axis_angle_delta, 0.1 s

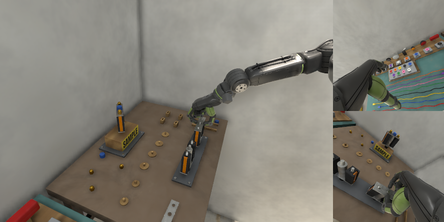R 345 -503 108, -1 3 -100, 97 -23 -2, 12, tips 17 27 108, 19 63 109, 6 45 63, -10 43 56, -22 41 51. L 511 320 382, 0 0 -100, -100 0 0, 96, tips 15 12 123, 21 -106 124, 4 -106 125, -13 -107 122, -28 -104 102. Base. Camera 401 137 547, 11 -85 -52, -99 -14 3

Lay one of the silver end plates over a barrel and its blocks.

right position: 0.1 0.0 0.3; gripper: 0.0; thumb: -0.1 0.6 -0.4; index: 0.1 -1.1 -0.5; middle: 0.0 -0.1 0.1; ring: 0.0 -0.1 0.0; little: 0.1 -0.1 0.1
left position: 0.1 -0.1 0.0
base: 0.0 0.0 0.0
